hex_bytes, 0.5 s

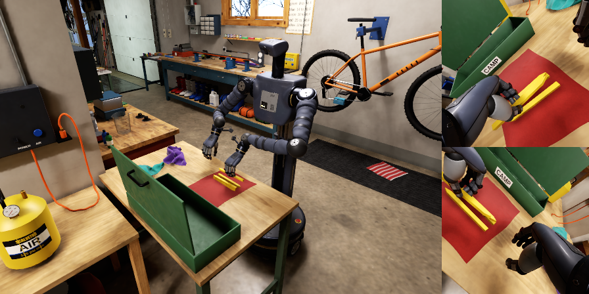R -74 837 1475, -1 100 0, -58 -1 -82, 36, tips 15 21 125, 21 73 125, 4 72 126, -12 73 122, -28 75 109. L 39 858 1306, 0 100 1, 81 0 58, 9, tips 16 -36 125, 20 -61 125, 4 -58 126, -12 -55 122, -28 -56 109. Base. Camera 926, -1 46 89, 100 2 0

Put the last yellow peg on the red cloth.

7B57BE8078008008009DD8008008008008008008008008008008008008008008008A27F58307EA80278FFFF800800800800800800800800800800800800800800800800800800
